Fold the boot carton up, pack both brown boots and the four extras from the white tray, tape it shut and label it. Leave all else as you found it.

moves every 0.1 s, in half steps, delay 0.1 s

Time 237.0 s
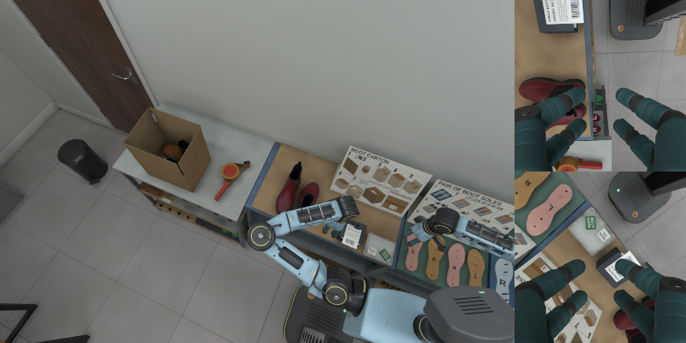C563 R653773306500600500411500455028t518478631i519522631m481522631r481478631e711707258 L573773318500600500455500411029t518523631i519478631m481477631r481522631e500723295

B501489500
hold
hold
hold
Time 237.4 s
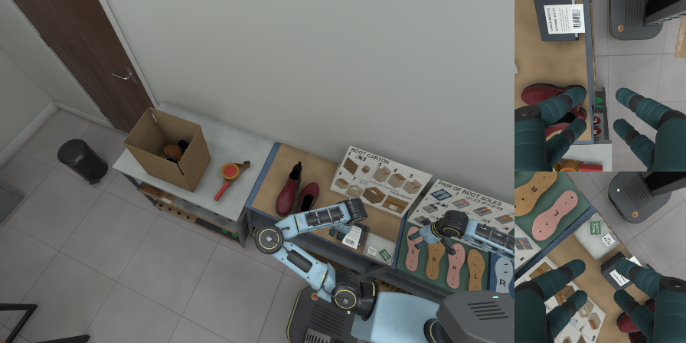C563 R658773305500600500411500455028t518478631i519522631m481522631r481478631e716707256 L578772316500600500455500411029t518523631i519478631m481477631r481522631e505723293

hold
hold
hold
hold
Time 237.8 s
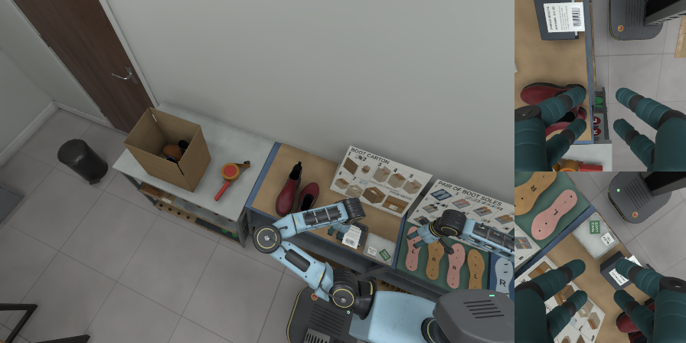C563 R657773305500600500411500455028t518478631i519522631m481522631r481478631e715707256 L577773317500600500455500411029t518523631i519478631m481477631r481522631e505723293

hold
hold
R500502498
R502514496
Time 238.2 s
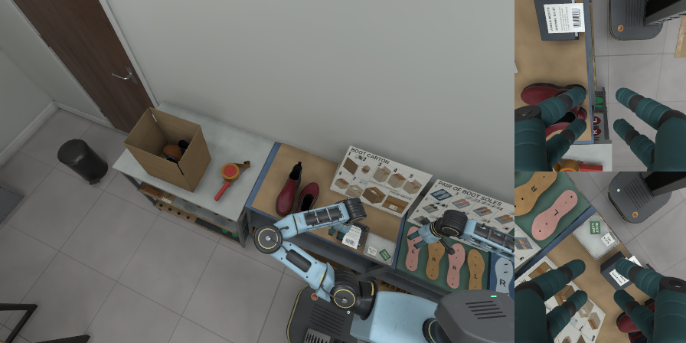C563 R657773305500600500411500455028t518478631i519522631m481522631r481478631e715707256 L578773317500600500455500411029t518523631i519478631m481477631r481522631e505723293

R506532495
R508560495
R510590495500498500500
R511620495e502550514
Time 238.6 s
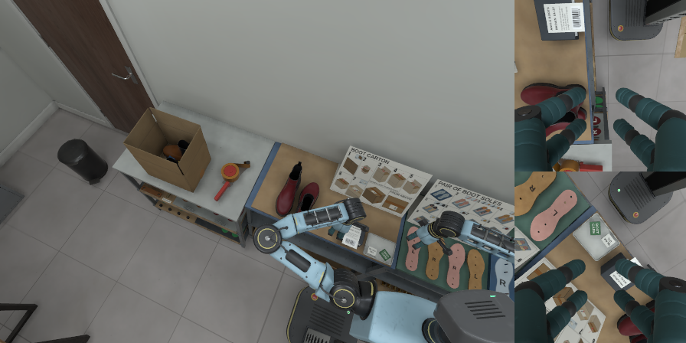C563 R658780305500600500411500455028t518478631i519522631m481522631r481478631e716711258 L577773316500600500455500411029t518523631i519478631m481477631r481522631e505723293

R513640495e502560514
R515650494502498502500e496568517
R515654492e492574517
R515656492502498500500e488578515 Le502498502
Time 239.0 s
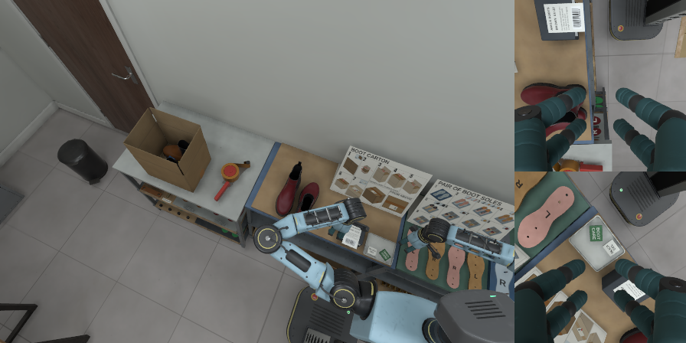C563 R660804305500600499411500454029t518478631i519522631m481522631r481478631e715722260 L577773317500600500455500411029t518523631i519478631m481477631r481522631e505723293

R517654492502498500500e483578514
R515640494
R513622495502498500500
R510592495502498500500
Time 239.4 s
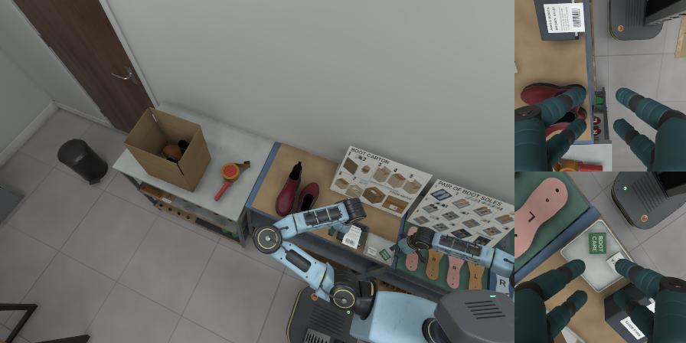C563 R663829304500600499412500453029t518478631i519522631m481522631r481478631e712735263 L578773317500600500455500411029t518523631i519478631m481477631r481522631e505723293

R508564495
R504534498
R502516498
hold
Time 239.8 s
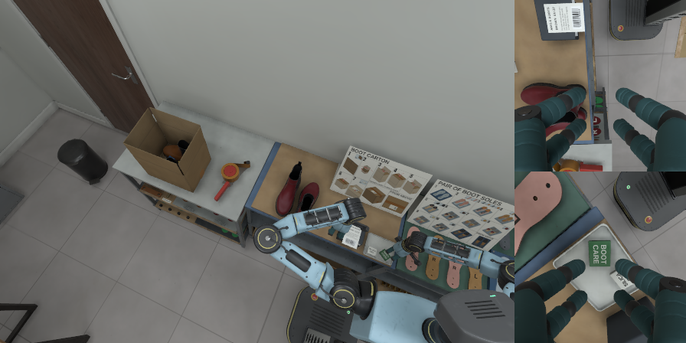C563 R664840304500600500412500452029t518478631i519522631m481522631r481478631e710741263 L577773317500600500455500411029t518523631i519478631m481477631r481522631e505723293

hold
hold
R502512498
R502528498
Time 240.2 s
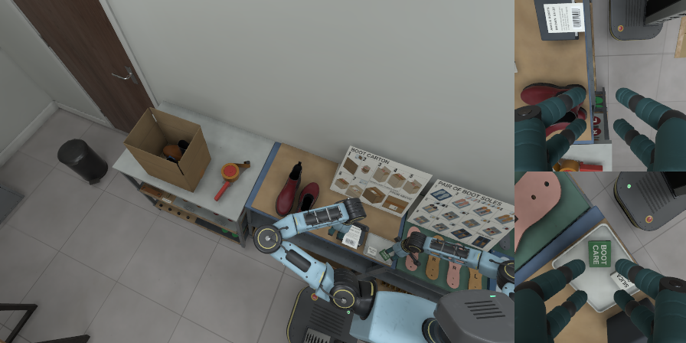C563 R664841304500600500412500452029t518478631i519522631m481522631r481478631e710741263 L577773317500600500455500411029t518523631i519478631m481477631r481522631e505723293

R502554498500498500500
R502576498
R500584500e464552504
R502580500502498502500
